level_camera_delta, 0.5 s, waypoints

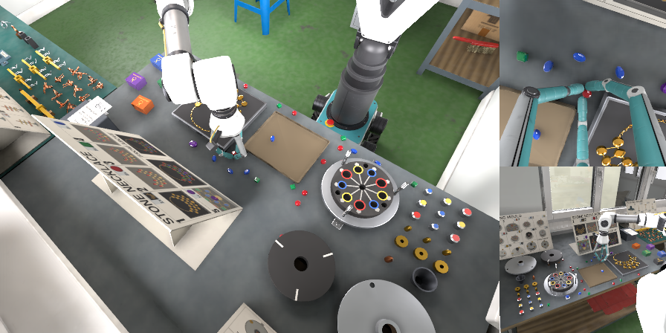R -88 655 382, 0 100 0, -63 1 77, 10, tips 0 -5 199, 10 6 200, -16 9 200. Base. Camera 668, -6 88 46, 100 7 0

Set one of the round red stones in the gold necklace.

R500499500501500501533t500478500i514508500m487508499 B500500500
